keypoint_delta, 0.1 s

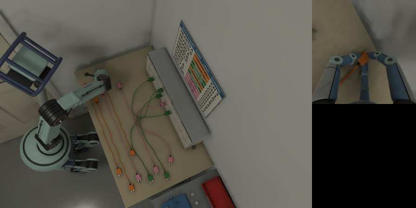R -262 1458 767, -29 71 65, 65 -35 67, 25, tips 0 -19 146, 18 10 147, -18 13 148. Base. Camera 1478, 8 93 35, 100 -8 0

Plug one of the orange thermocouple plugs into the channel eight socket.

R500498501506497506494503494t500500499i498499498m503494497 B500500500
